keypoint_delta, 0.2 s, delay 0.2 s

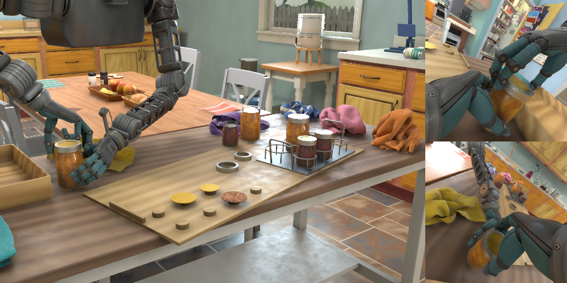R -388 383 1171, 1 100 1, 90 -1 43, 79, tips 15 0 124, 24 93 126, 6 94 126, -10 40 66. L -378 448 1170, -81 45 -38, -42 2 91, 86, tips 15 4 124, 21 -97 126, 4 -97 126, -12 -98 122. Base. Camera 496, 0 30 95, 100 -1 0

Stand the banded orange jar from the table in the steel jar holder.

R500500500517500508482500491t500512500i500489500m500488500r500500500 L521488511t500500500i500500500r500500500 B500500500
